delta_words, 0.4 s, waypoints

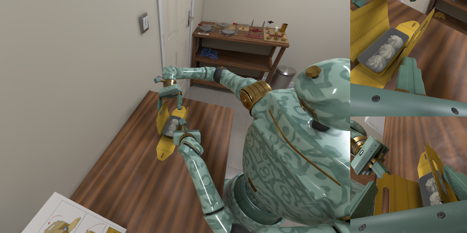R -35 560 570, -3 43 -90, -83 49 26, 110. L 38 601 476, -6 50 86, 100 0 7, 0. Base. Camera 712, -1 73 68, 100 1 0

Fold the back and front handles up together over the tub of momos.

R right 25 down 5 near 5 tipaway 2 tipleft 6 L left 28 down 2 away 8 tipaway 0 B500500500
